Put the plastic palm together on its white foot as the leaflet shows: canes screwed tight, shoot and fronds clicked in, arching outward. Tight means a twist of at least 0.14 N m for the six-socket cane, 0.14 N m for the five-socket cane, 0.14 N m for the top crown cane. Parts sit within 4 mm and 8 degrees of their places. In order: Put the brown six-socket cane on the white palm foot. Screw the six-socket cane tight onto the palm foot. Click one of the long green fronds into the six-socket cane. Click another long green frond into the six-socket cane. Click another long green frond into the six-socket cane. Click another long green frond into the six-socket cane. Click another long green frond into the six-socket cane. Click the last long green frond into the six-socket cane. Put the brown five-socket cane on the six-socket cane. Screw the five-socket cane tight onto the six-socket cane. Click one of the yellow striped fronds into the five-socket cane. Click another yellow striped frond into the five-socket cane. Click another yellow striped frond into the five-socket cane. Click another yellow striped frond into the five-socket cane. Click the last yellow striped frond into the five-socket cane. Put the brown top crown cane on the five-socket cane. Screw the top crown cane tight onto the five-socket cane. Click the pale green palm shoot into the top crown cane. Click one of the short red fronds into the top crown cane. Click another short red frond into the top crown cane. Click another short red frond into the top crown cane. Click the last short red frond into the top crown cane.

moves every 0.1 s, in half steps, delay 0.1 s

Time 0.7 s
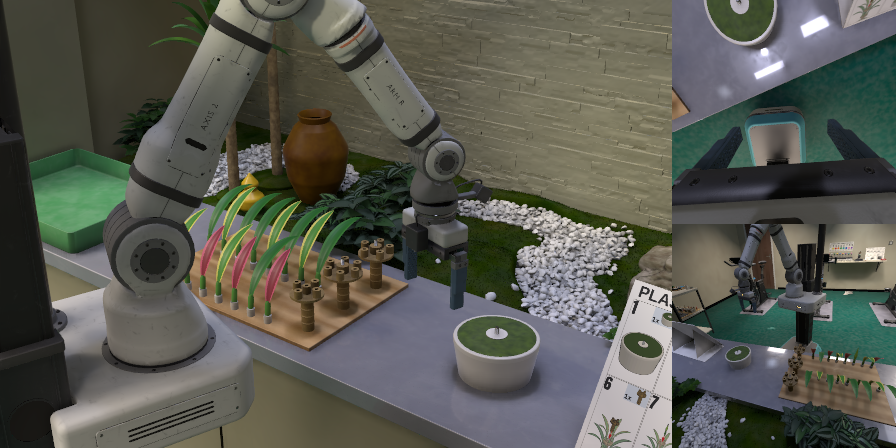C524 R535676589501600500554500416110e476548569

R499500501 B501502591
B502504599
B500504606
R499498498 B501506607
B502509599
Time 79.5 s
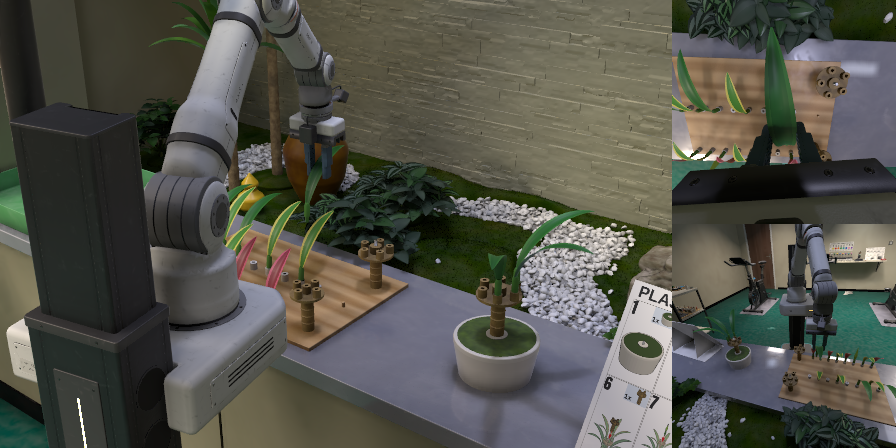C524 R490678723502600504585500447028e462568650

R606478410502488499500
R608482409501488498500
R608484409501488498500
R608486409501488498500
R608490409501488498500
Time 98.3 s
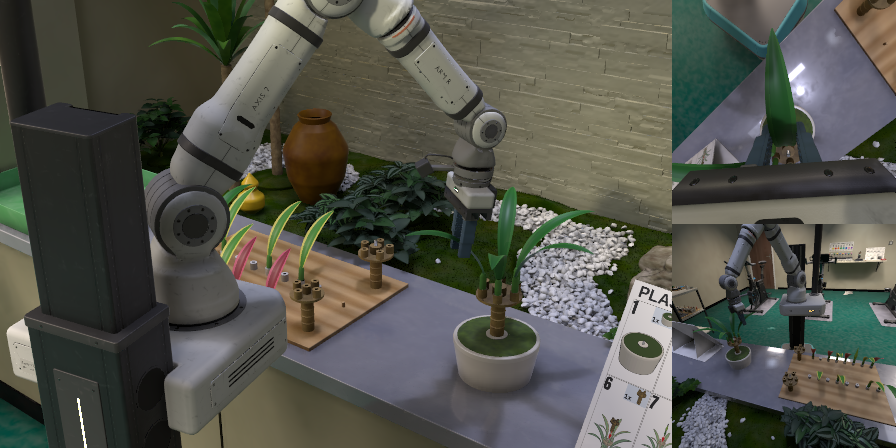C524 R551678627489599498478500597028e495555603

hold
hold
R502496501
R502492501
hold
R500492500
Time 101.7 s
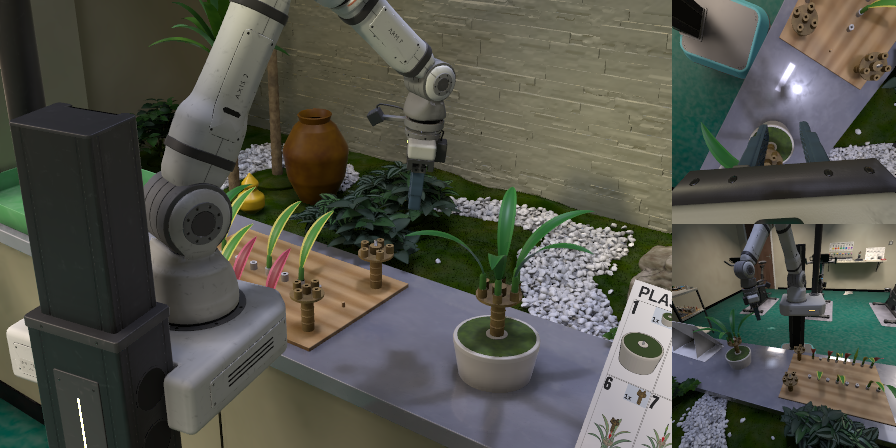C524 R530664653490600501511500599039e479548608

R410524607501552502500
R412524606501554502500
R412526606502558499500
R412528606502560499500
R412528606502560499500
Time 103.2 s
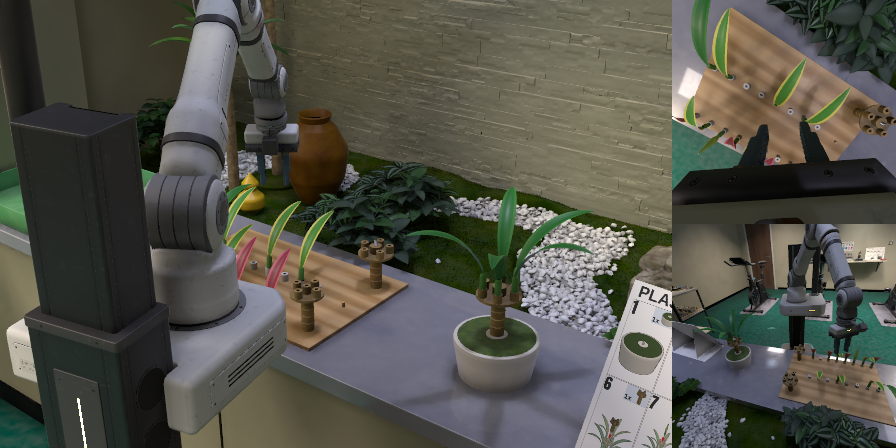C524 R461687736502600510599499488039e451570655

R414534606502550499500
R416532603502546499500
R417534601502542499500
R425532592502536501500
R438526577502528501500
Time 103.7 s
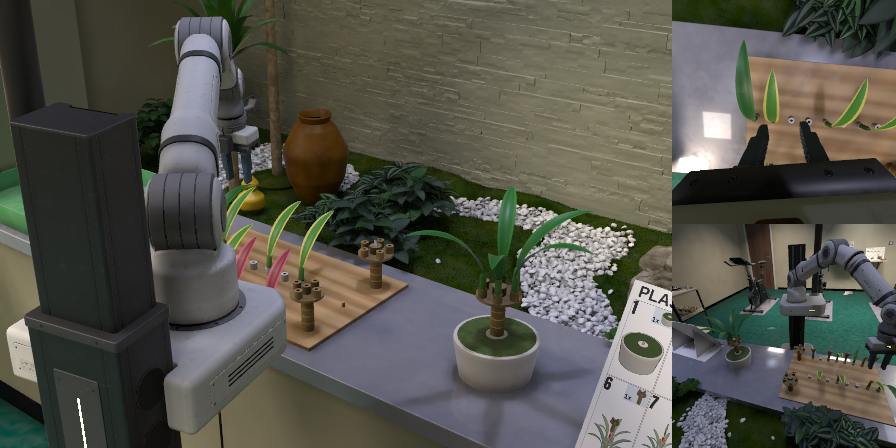C524 R438695762506600508585499448039e438595672

R453518558502520499500
R467514540502512499500
R481508524502506499500
hold
hold
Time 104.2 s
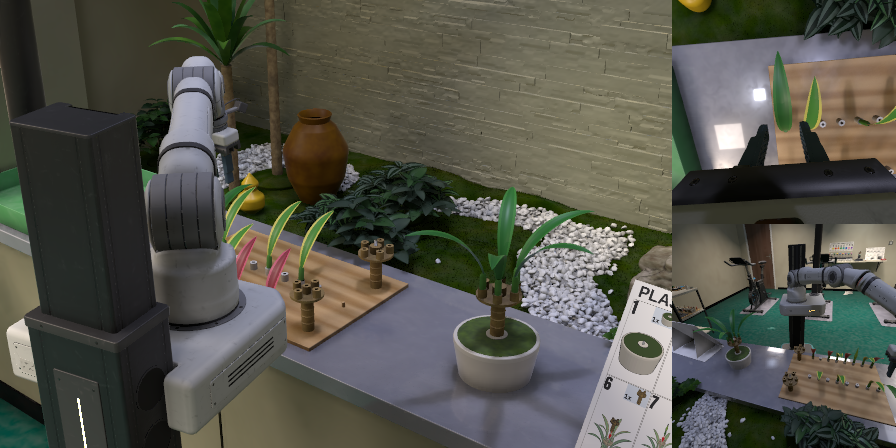C524 R429699774507599508578500437039e432619679

hold
hold
R500500500
R500506500
R499518498
R499534498
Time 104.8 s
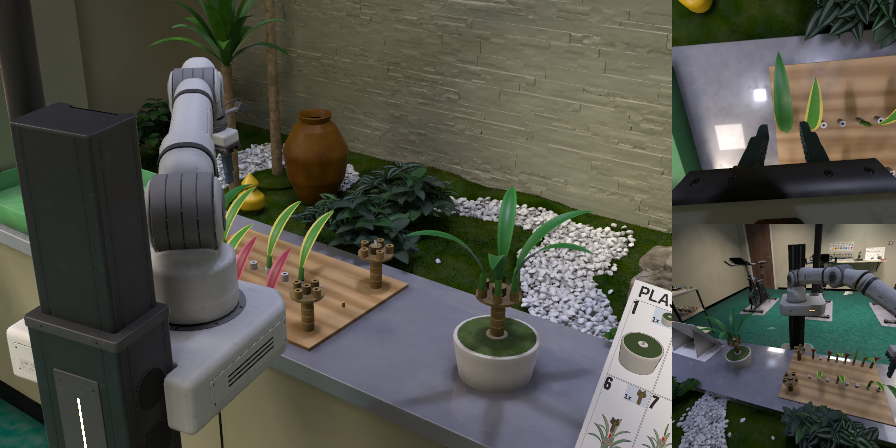C524 R429700774507599508578500437039e432620679

R499550498
R500558500
R500558500
R500546500
R500538500
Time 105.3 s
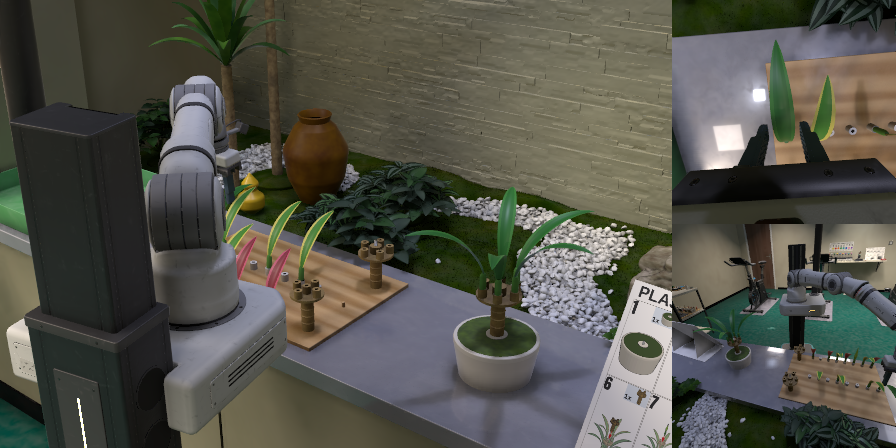C524 R429713774507599508578500437039e432628680

R498526501
R500518500
R500510500
hold
hold
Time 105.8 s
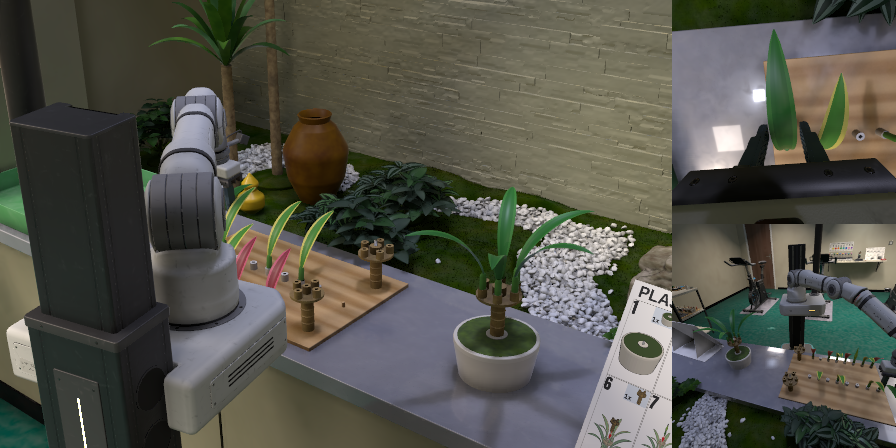C524 R429719774507599508578500437039e432633680

R500498500500500500461
hold
hold
hold
hold
hold
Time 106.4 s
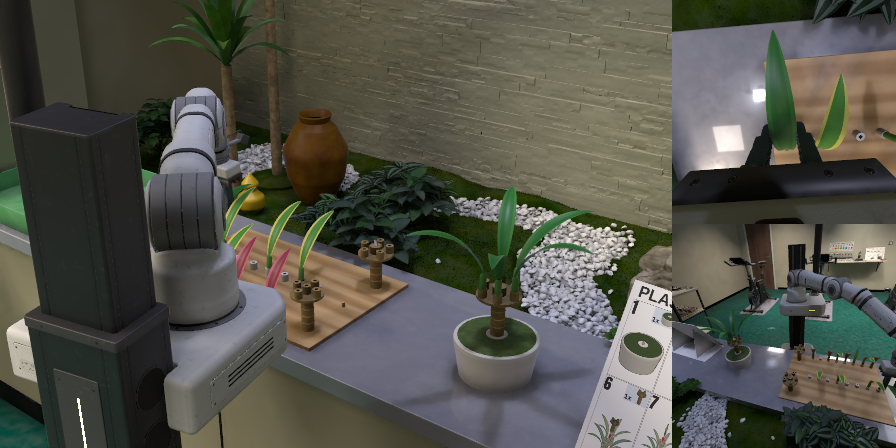C524 R429719774507599508578500437028e432634680

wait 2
R499480498
R499458498
R501424498
R507406494500496500500
R525398477500488500500
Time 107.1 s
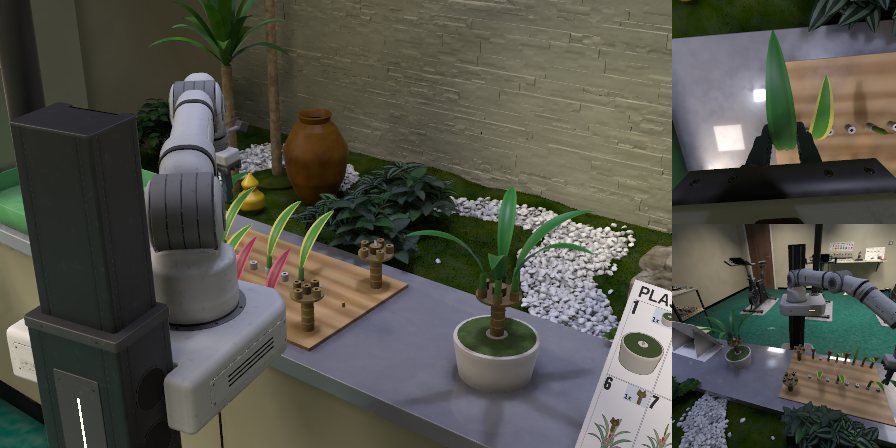C524 R429708774507599508578500437028e432626680

R545402453500482500500
R566416431500478500500
R581430416500476500500
R589446406500472500500
R592456403499470498500
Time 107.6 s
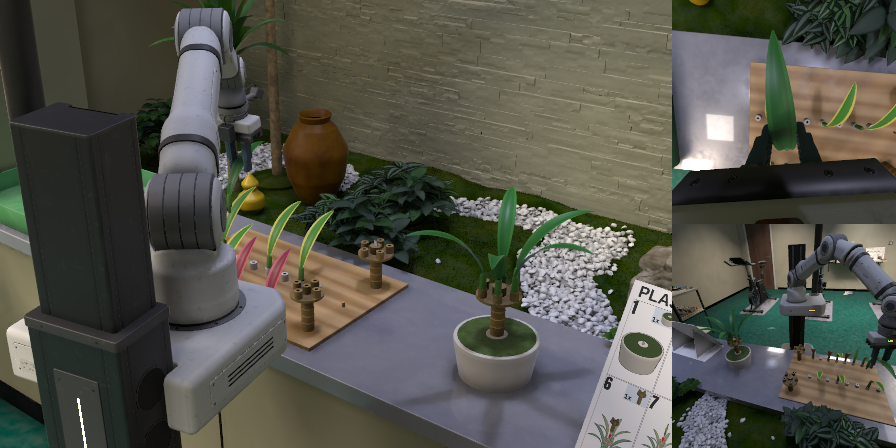C524 R444686758505599511588501453028e439591670

R594464403499468498500
R596470402500468500500
R596474402502466499500
R596478400502464499500
R596482400502464499500
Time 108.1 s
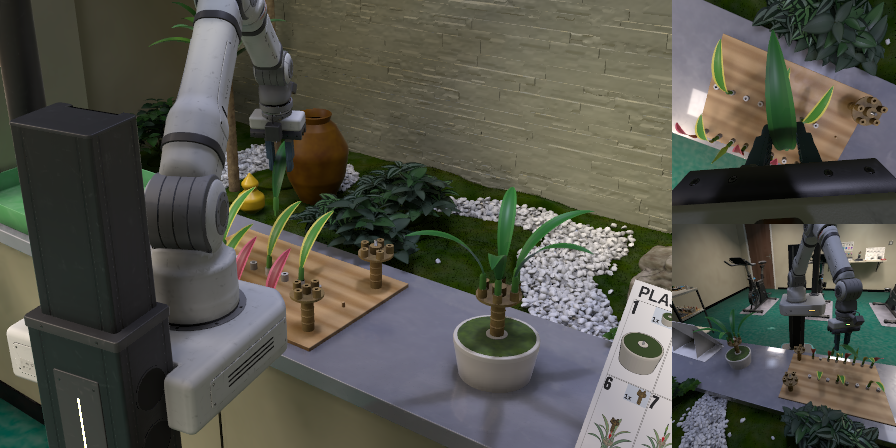C524 R469678732502599514598500481028e452567652

R596484402502464499500
R596484402502462499500
R596486400502462499500
R596490400502464499500
R596492400502464499500
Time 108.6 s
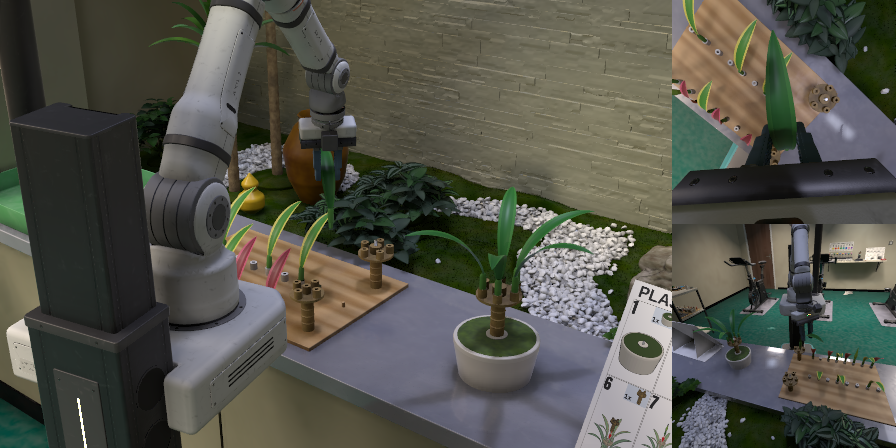C524 R494674706497599517599500515028e464555635

R596492400502464499500
R595494398500464500500
R596494400500464500500
R596496400502466499500
R598498400502468499500
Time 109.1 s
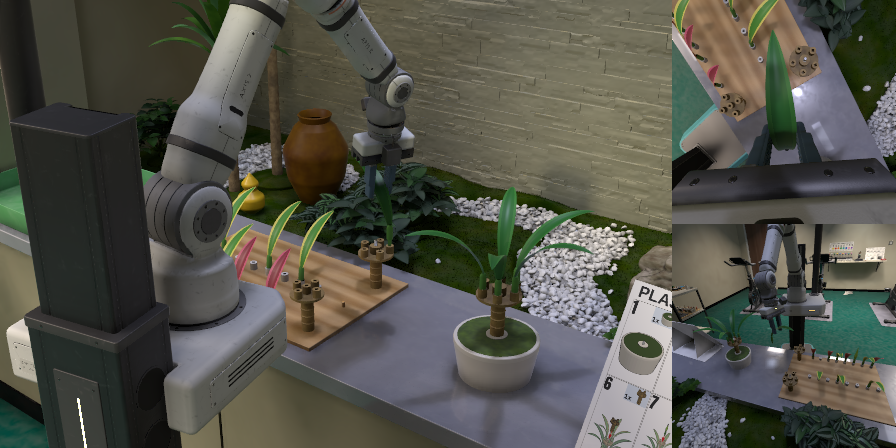C524 R520672680491598517589500546028e476552621

R598498400500470500500
R594500403500472500500
R589502408501476502500
R578500419500480500500
R564502436500486500500
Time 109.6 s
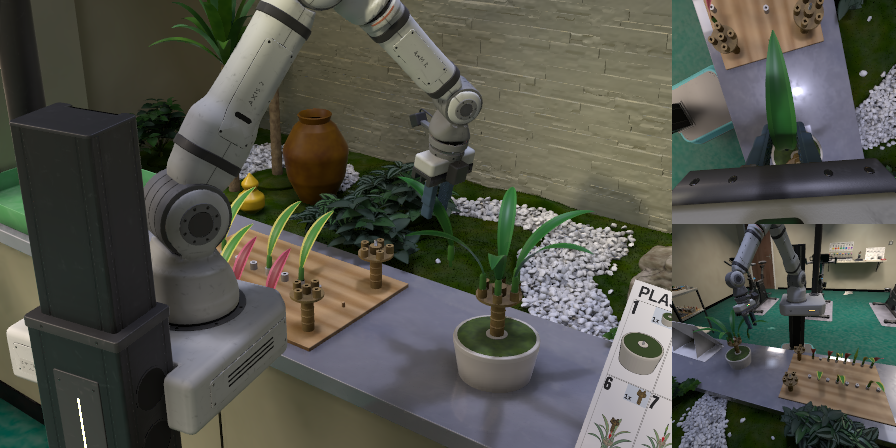C524 R544672654486598516575500566028e489554610

R544502455500490500500
R528502472500494500500
R515500486
hold
hold
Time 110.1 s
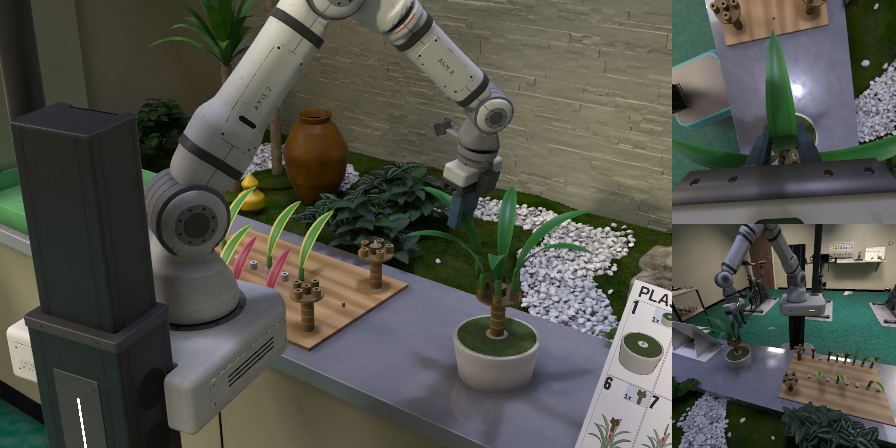C524 R553672645485598515571500571028e496557606

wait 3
R504500501
R507502504
R510504506499500498500
R510506506
R509506504
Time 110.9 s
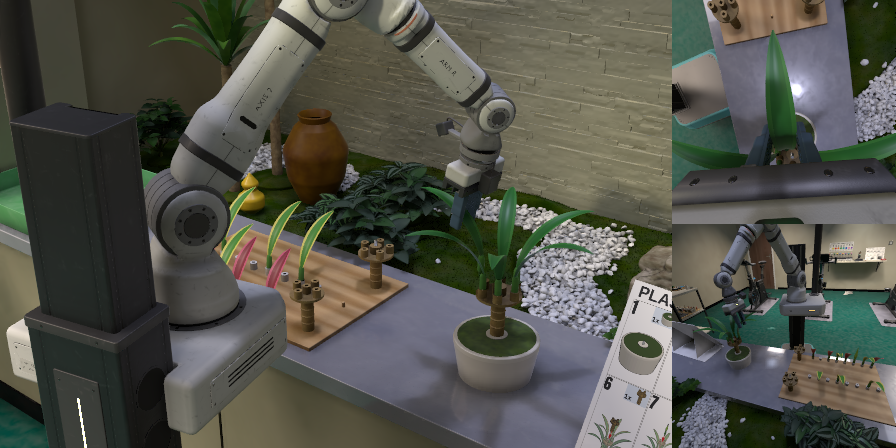C524 R554673646486598515571499571028e496557606

R507506502
R504504501
R502504501
R502506499
R500508500
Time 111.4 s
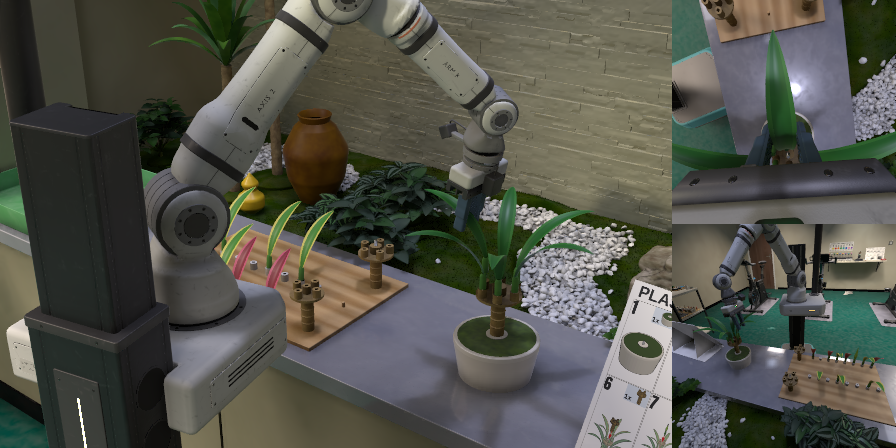C524 R556674646486598515571499571028e498559607

R500510500
R500510500
R500512500
R500512500
R500512500
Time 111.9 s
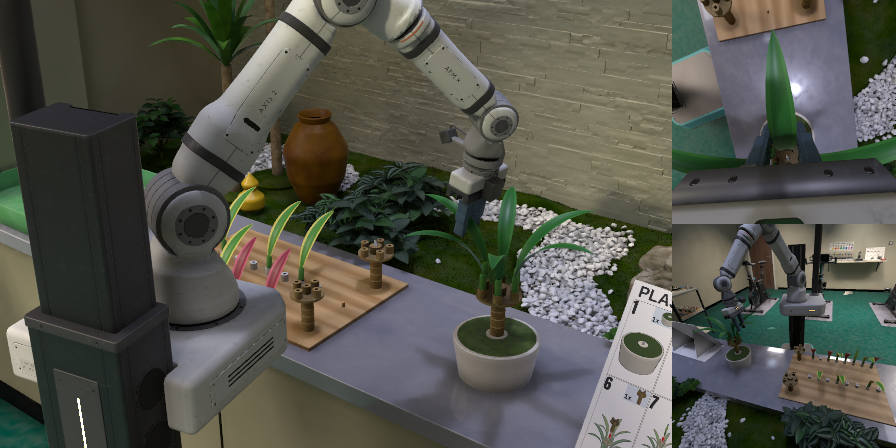C524 R556677646486598515571499571028e499560608

R500512500
R499512498
R500518500
R500522500
R501526498
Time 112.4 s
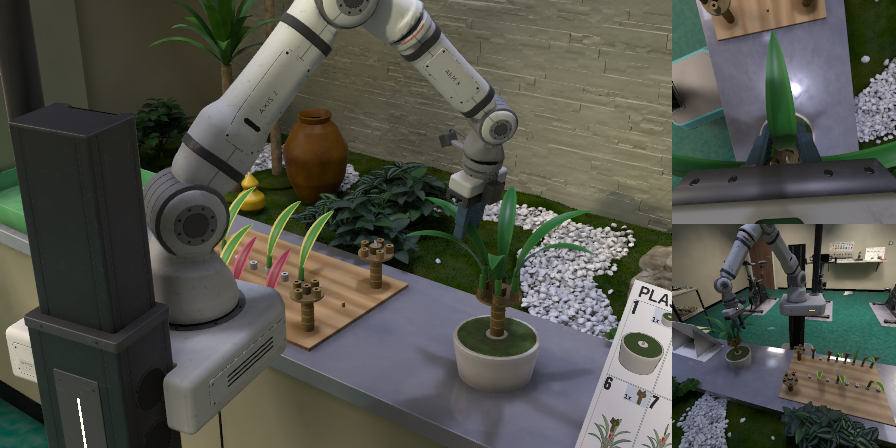C524 R556678647486598515571499571028e500561608

R502502501
R502502499
hold
hold
hold
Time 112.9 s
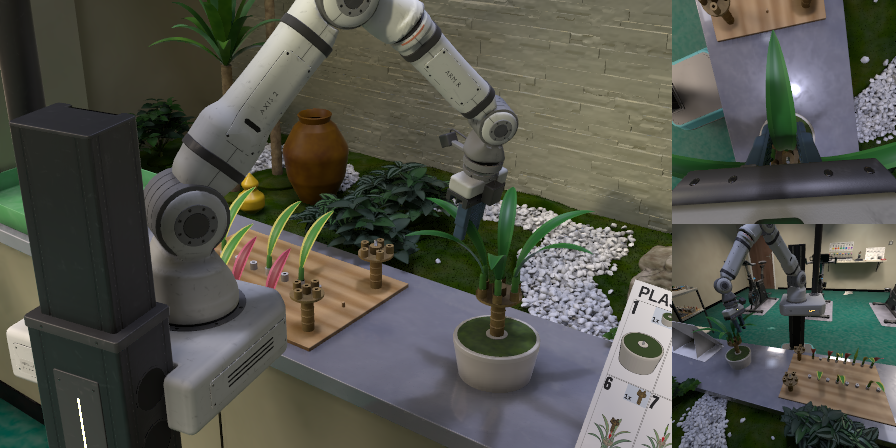C524 R556678647486598516571499570028e500561608

hold
R499498498
R499494498
R499492498
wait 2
R500498500
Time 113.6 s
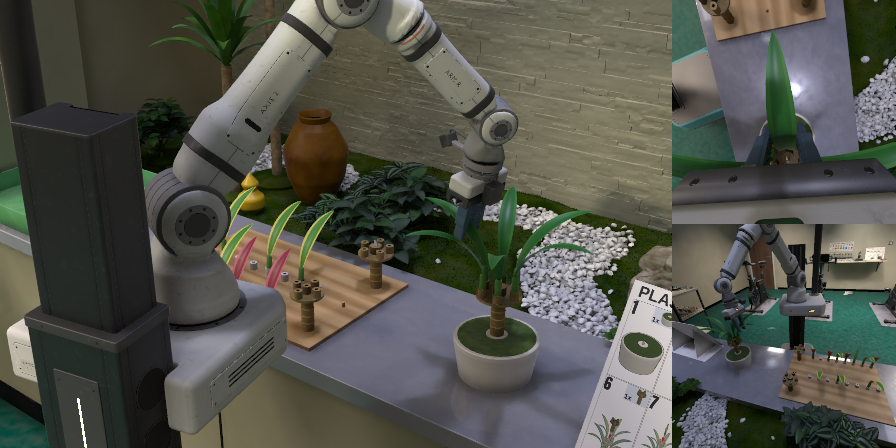C524 R556678646486598515571499570028e500560608

R500502500
hold
hold
R499502498500500500518
hold
hold
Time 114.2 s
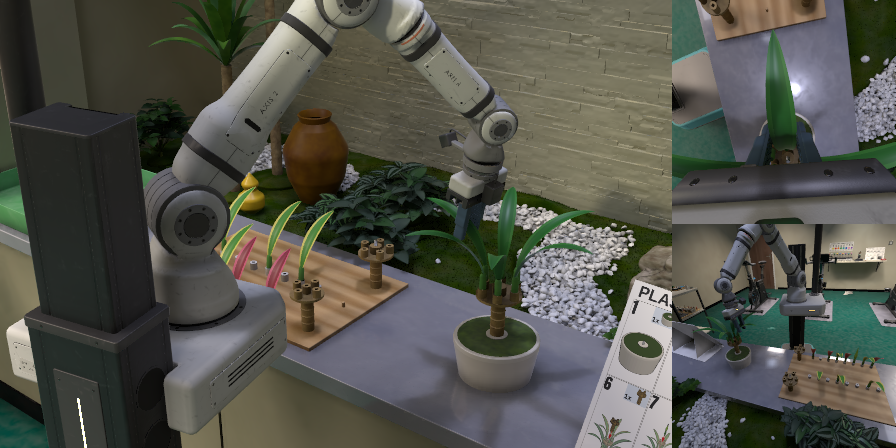C524 R556678646486598515571499570029e500560608

hold
hold
R500500500
R500492500
R500478500
R499456502498502499500
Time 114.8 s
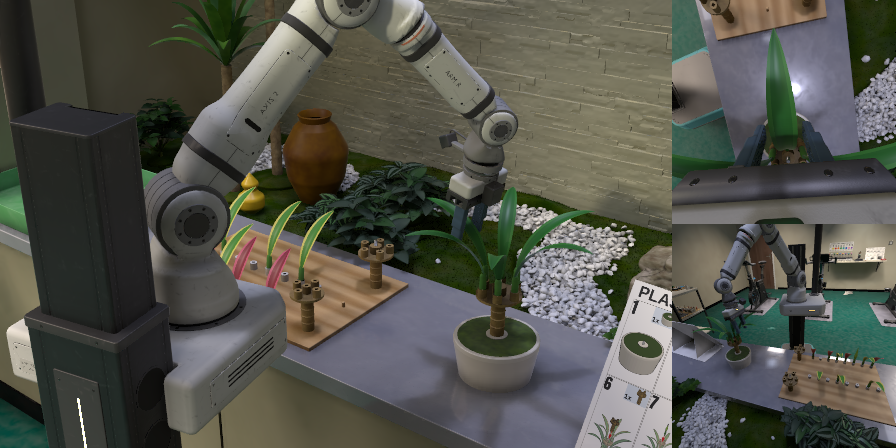C524 R556678646486598515571499570046e500560608

R497432505498506499500
R493422519498514499500
R481432536498522499500
R467454563498532499540
R453478587495542497540
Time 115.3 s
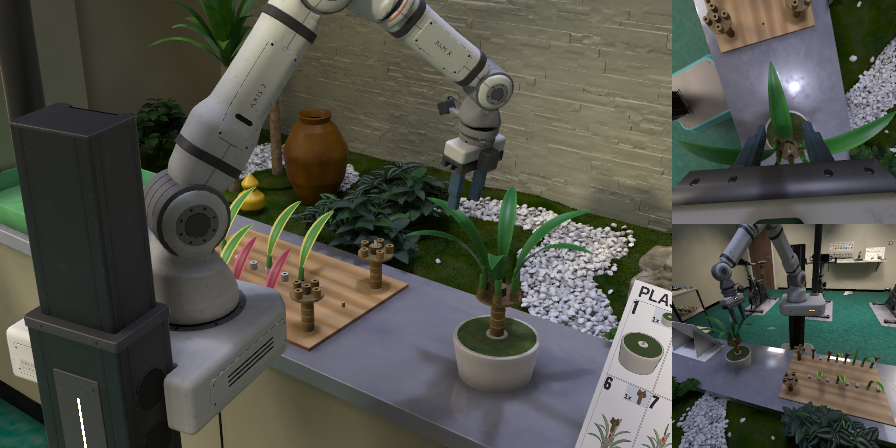C524 R554662650489598515577499563046e491554607

R445500604493550498540
R442518609493554498538
R443532606493558498500
R444540602493560498500
R444548600491562498500
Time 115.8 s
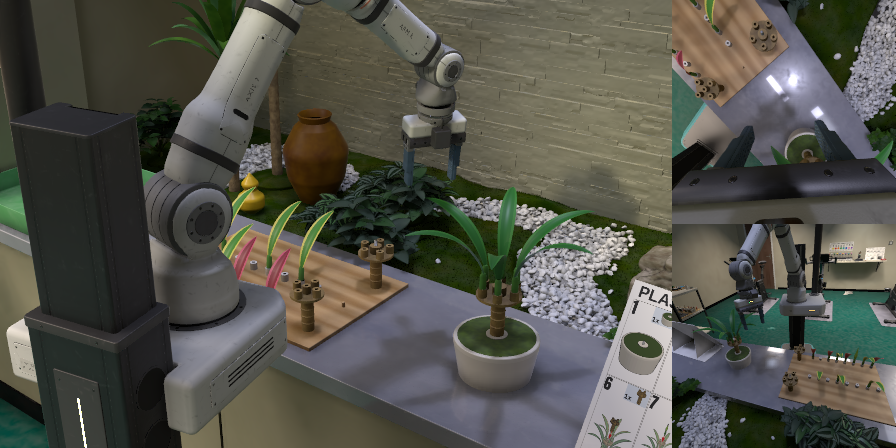C524 R540663676497599512597500523082e483554618

R445556597492562500500
R446562593492562502500
R447568590494560502500
R452572583494554502500
R456576576495548503500
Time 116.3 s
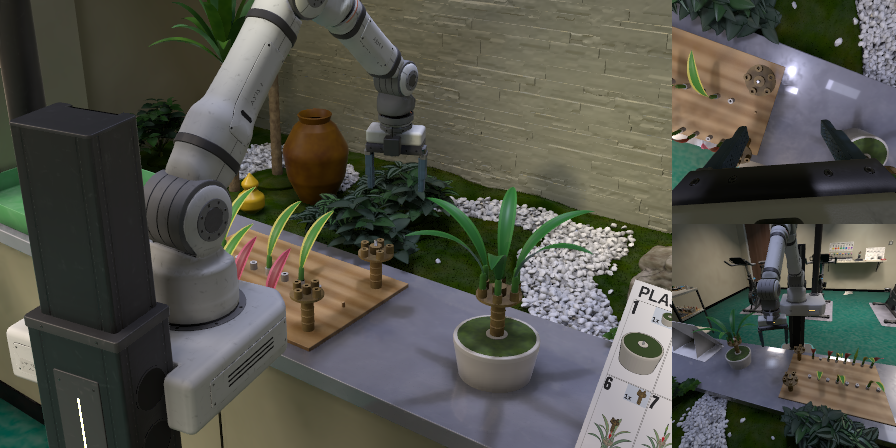C524 R526678701502600504595500468093e481565638

R464576561497540503500
R474570542499530502500
R483554523499520502500
R492538510500514500500
R499522504
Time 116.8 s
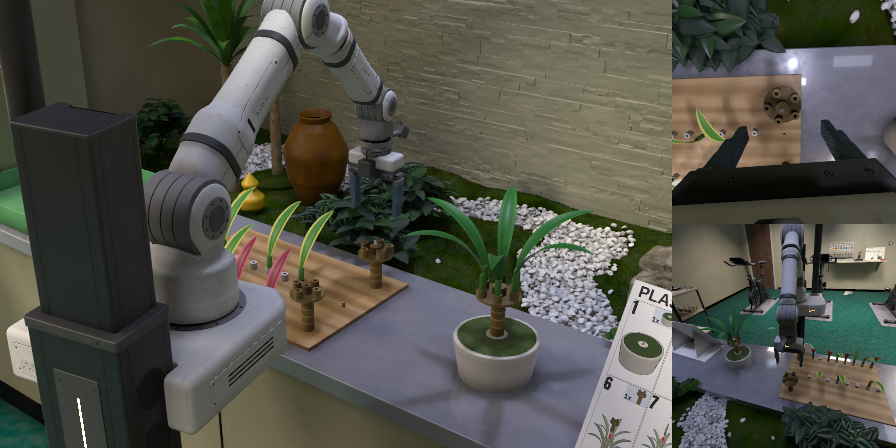C524 R517697716500600500580500440093e481580653

R500510500
R500502500501500502500
hold
R500498500500500500500
R501506498
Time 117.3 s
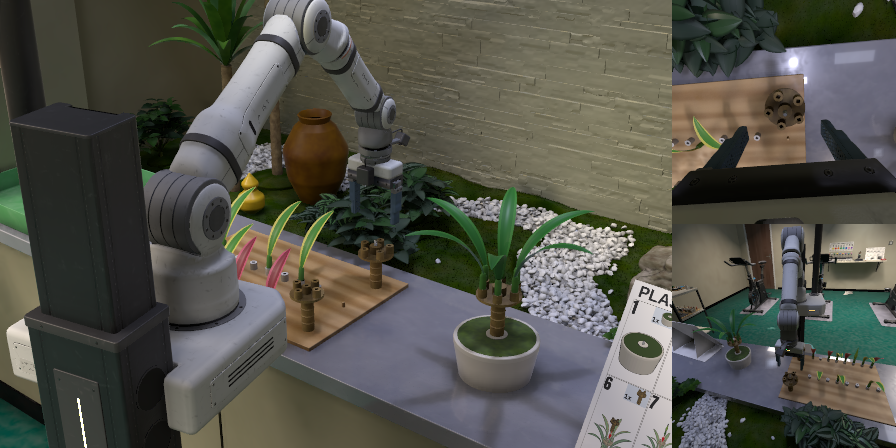C524 R517700716500600500578500437093e482582654

R501518498
R502538499
R502556499500502500500
R500566500
R500562500
